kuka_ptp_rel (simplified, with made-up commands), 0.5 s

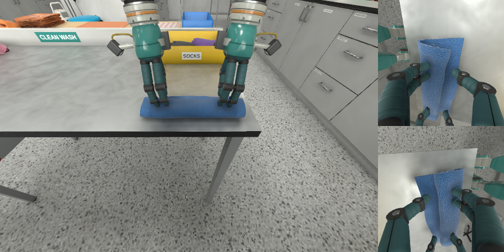R joints 100 37 -110 78 120 -59 -131, 473 -89 837, -18 10 -98, -98 2 18, 40, tips 0 -29 146, 12 28 147, -12 28 147. L joints 99 35 -107 76 119 -61 -129, 475 69 836, -18 -11 -98, 98 3 -18, 41, tips 0 30 145, 12 -28 146, -12 -28 147. Torso joints 483. Base. Head 0 48. Camera 187 0 1037, 67 0 -74, 0 -100 0

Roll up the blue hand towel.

R: PTP_REL {A1 2.43, A2 0.74, A3 -2.63, A4 4.48, A5 -4.72, A6 5.77, A7 3.95}
R: GRIP(39.9)
L: PTP_REL {A1 1.59, A2 1.33, A3 -1.54, A4 4.63, A5 -5.28, A6 5.19, A7 3.54}
L: GRIP(41.3)
